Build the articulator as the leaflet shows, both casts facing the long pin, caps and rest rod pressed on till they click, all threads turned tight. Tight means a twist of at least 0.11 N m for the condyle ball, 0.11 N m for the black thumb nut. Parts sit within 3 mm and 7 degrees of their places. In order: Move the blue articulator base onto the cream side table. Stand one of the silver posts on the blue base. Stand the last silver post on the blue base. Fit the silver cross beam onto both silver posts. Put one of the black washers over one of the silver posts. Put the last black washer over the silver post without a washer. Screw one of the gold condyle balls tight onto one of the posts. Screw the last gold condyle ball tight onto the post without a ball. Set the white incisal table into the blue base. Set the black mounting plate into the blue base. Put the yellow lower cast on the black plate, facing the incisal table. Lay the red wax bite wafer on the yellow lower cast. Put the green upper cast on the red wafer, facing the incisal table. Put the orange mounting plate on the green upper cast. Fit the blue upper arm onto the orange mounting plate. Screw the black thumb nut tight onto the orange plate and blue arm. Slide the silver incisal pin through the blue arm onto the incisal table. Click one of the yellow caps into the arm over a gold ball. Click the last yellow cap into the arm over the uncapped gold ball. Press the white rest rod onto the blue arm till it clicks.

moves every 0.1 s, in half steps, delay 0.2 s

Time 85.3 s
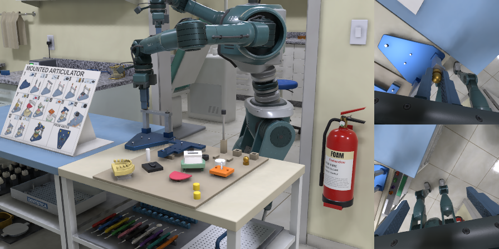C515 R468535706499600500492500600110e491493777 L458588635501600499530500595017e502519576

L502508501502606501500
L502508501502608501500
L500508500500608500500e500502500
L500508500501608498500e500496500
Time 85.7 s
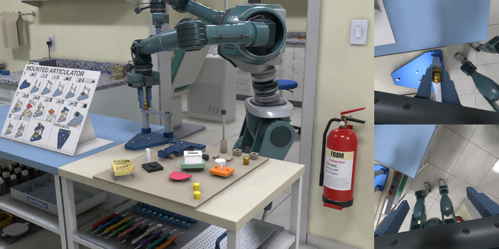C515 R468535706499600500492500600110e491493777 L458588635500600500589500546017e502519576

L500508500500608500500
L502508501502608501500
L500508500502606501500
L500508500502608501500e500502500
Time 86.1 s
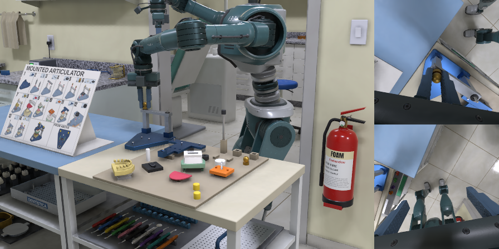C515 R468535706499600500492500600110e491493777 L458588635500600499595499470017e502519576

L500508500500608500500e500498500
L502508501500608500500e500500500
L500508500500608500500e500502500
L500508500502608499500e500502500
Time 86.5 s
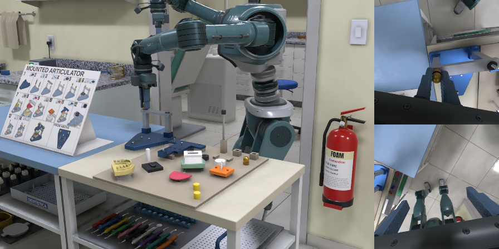C515 R468535706499600500492500600110e491493777 L458589635500600499546499411017e502519576

L500508500502608499500
L502508501502606501500
L502508501502606501500
L500506500502584501500e500502500
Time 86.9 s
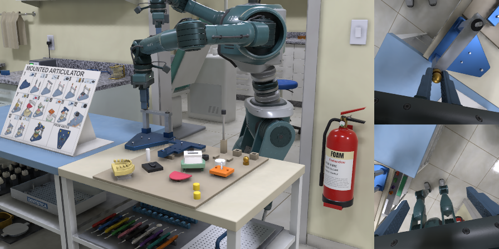C515 R468535706499600500492500600110e491493777 L458589635501600499470500405017e502519576

L500502500501544498500
L500500500500512500510
L502500501500502500500
hold
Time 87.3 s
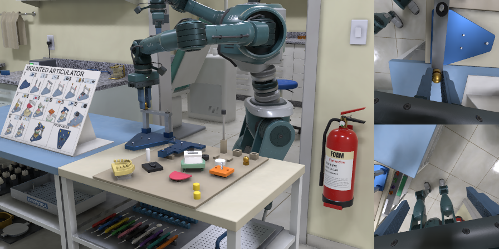C515 R468535706499600500492500600110e491492777 L458589635501600499429500429018e502519576

hold
L500500500500476500500
L500500500500434500500
L500500500500406500500e499496502
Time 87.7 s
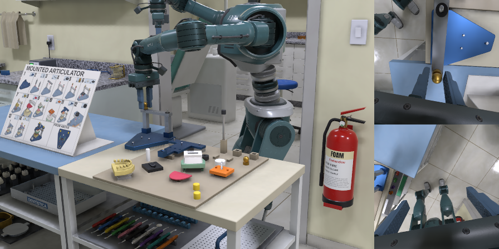C515 R468535706499600500492500600110e491492777 L459589636501600499430500428027e502519576

L500500500500396500500
L500500500498394499500
L500500500498394499500
L500502500500394500500e500496500
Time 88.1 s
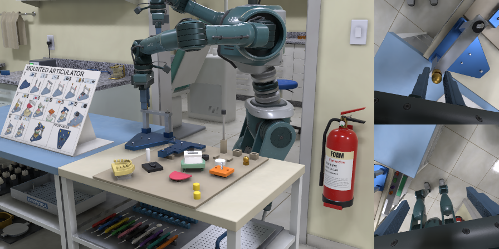C515 R468535706499600500492500600110e491493777 L459588636500600500491500400027e502519576

L500500500500394500500
L500500500500392500500
L500500500499392498500
L498500499499394498500e500496500
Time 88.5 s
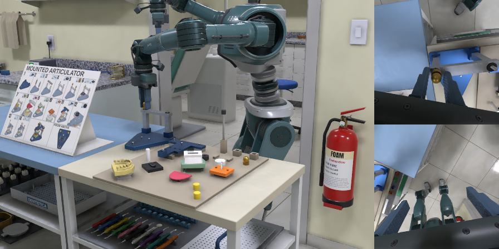C515 R468535706499600500492500600110e491493777 L459589635500600500564500423027e502519576

L500500500498396499500
L500500500498394499500
L500500500500394500500
L498500499500394500500e500498500
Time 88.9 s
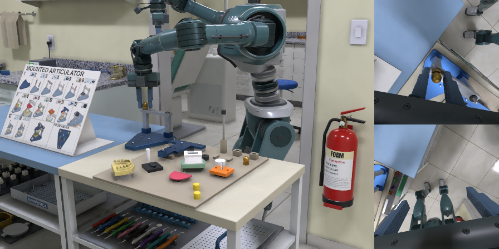C515 R468535706499600500492500600110e491493777 L459589635501600499600499491027e502519576

L500500500498394499500
L500500500498392499500
L500502500500392500500e499494502
L500500500500394500500
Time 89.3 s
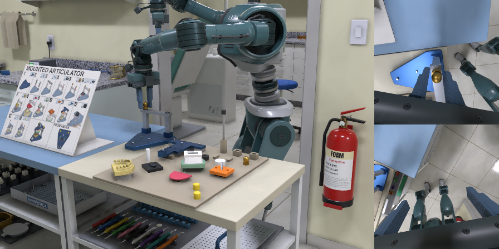C515 R468535706499600500492500600110e491492777 L459589635501600500577500564027e502519576

L500498500498394499500
L502498501498394499500
L500500500500394500500
L500502500500394500500e500498500
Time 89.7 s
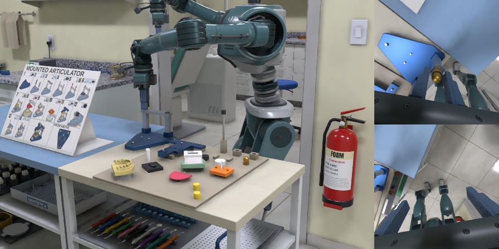C515 R468535706499600500492500600110e491493777 L458588635501600499509501600027e502518576

L500502500500394500500
L500500500500418500500
L500500500500458500500
hold
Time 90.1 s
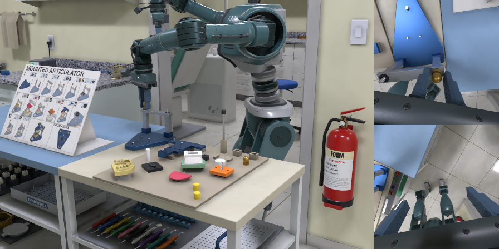C515 R468535706499600500492500600110e491493777 L459589635500600500437500578027e502518576

hold
L500500500500500500473
hold
hold
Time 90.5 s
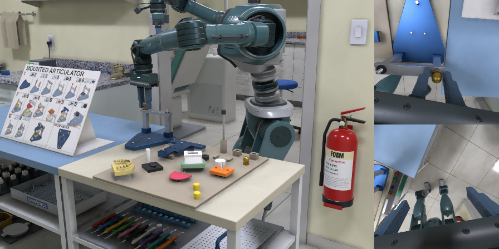C515 R468535706499600500492500600110e491493777 L458589635500600500429500571027e502519576

hold
hold
L500504500
L500508500500508500500
L500508500500542500500e500500500
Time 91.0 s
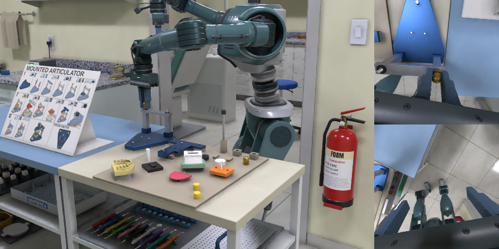C515 R468535706499600500492500600110e491493777 L459589635500600500429500571017e502519576

L500508500500580500500e500498500
L500508500500600500500e500500500
L500508500502604501500e500504500
L500508500502604501500e500504500
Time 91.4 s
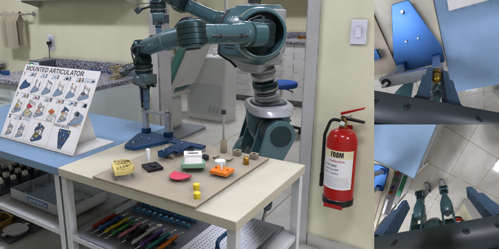C515 R468535706499600500492500600110e491493777 L458589635500600500461501592017e502518576

L500508500502604501500e500502500
L500508500500604500500
L500508500500604500500
L500508500502604499500
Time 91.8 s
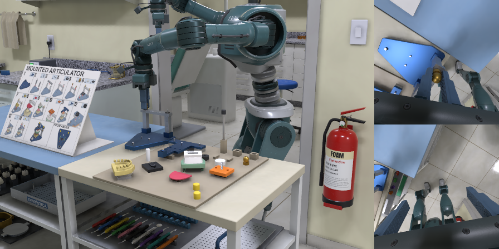C515 R468535706499600500492500600110e491493777 L458589635500600500536500593017e502518576

L500508500502604499500e500504500
L502508501502602501500
L502508501500604500500
L502508501500604500500e500500500
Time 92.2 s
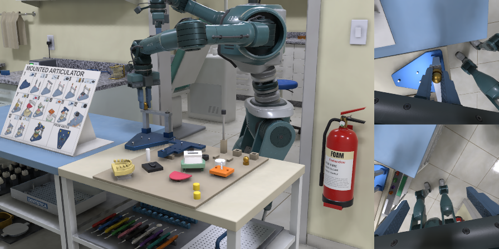C515 R468535706499600500492500600110e491493777 L458589635501600500590499544017e502519576

L500508500502604501500e500502500
L500508500502604501500e500502500
L500508500500604500500e500502500
L502508501500604500500e500500500
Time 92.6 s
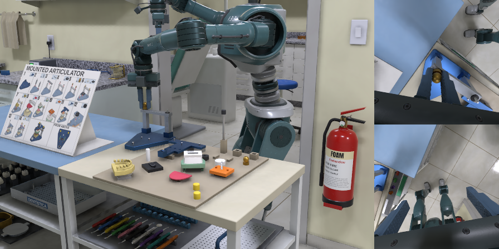C515 R468535706499600500492500600110e491493777 L458589635500600500595500470017e502519576

L502508501501600498500
L502508501501578498500
L502506501502554501500
L502506501502544501500
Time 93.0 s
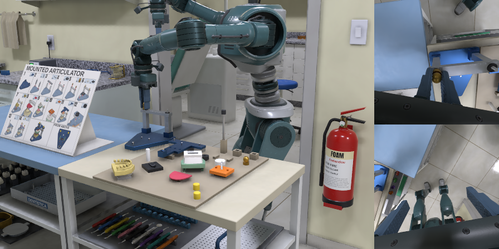C515 R468535706499600500492500600110e491493777 L458589635501600499552499414017e502518576

L500506500501542498500
L502504501501540498500
L502504501500538500500
L502504501500524500500
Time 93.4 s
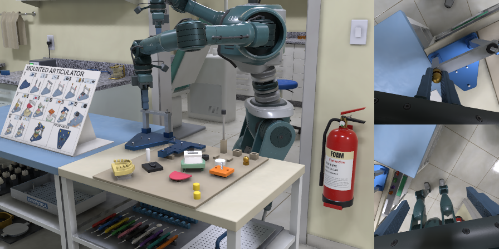C515 R468535706499600500492500600110e491493777 L458589635501600499522499402017e502519576

hold
hold
L502504499502528499500e500498500
L502504499502554499500
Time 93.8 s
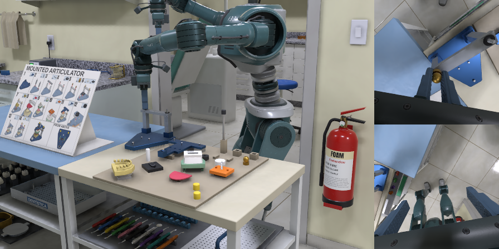C515 R468535706499600500492500600110e491493777 L458589636500600499509499400017e502519576

L502504499502564501500
L502504499500562500500
L502504499500540500500
hold
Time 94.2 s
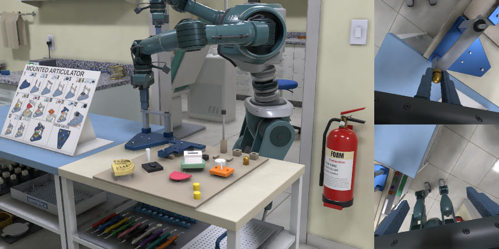C515 R468535706499600500492500600110e491492777 L458589636500600500473500404017e502519576

hold
hold
L500502500501502498510
hold
hold
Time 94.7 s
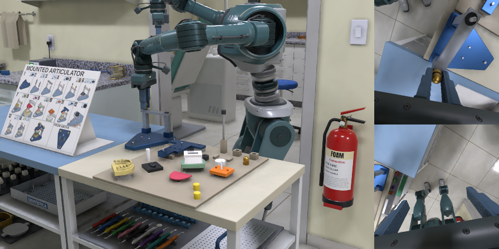C515 R468535706499600500492500600110e491492777 L458589636500600500463500407017e502520576

hold
L502498501
hold
hold
hold
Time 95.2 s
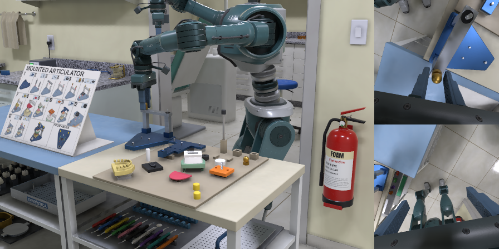C515 R468535706499600500492500600110e491492777 L459589636501600500462500408027e502520576

L500476500e502480499
L499452496500498500500
L501440477500484500500
L503448455500470500500
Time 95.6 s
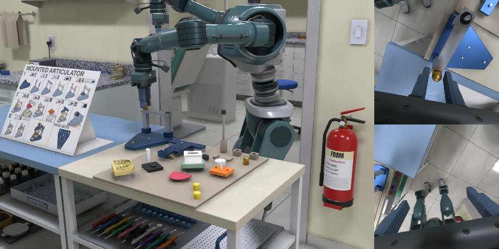C515 R468536706499600500492500600110e491493777 L459586635501600500462500408027e502518576

L504468434500462500500
L508490425500460500503
L525504426498462499500
L540510431498462499500
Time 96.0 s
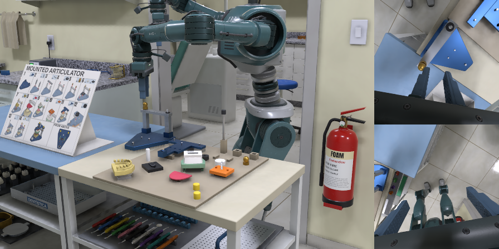C515 R468535706499600500492500600110e491493777 L459577625500600500484500401027e508514570

L553514437500462500500e564502455
L561516445500462500500
L563516450500462500500
L565518451500462500500
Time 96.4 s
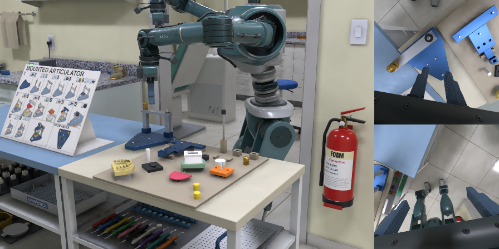C515 R468535706499600500492500600110e491493777 L468579611500600500512500401030e520515560

L565516451500462500500
L565516451499462498500
L565516451499462498500
L563516450498462499500
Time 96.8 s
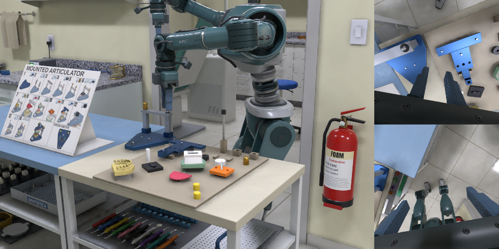C515 R468535706499600500492500600110e491493777 L482582600499600500540500408030e537518552

L566516449500460500500
L566516449500462500500
L565516451501462498500
L563516450499462498500
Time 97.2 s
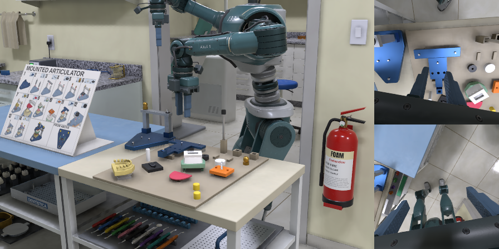C515 R468535706499600500492500600110e491493777 L496586589500600500564500424030e556521548

L565516451498462499500
L565516451500462500500e594512521
L565516451500462500500e592516526
L563516450500460500500
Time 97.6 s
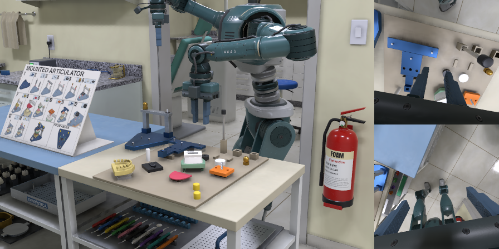C515 R468535706499600500492500600110e491493777 L511589579500600500583500444030e576524549

L563516450500462500500
L563516450498462499500
L565518451499462498500e567506540
L563520450501462498500
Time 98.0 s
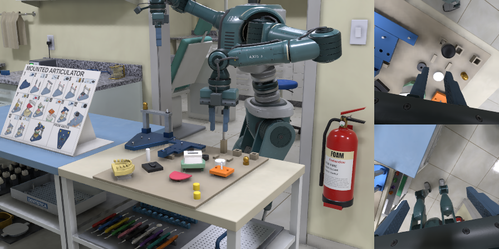C515 R468535706499600500492500600110e491493777 L524592568500600500596500470030e596526555

L561528452500462500500
L555538456498462499500
L540546471500466500500e525510522
L524546482500472500500
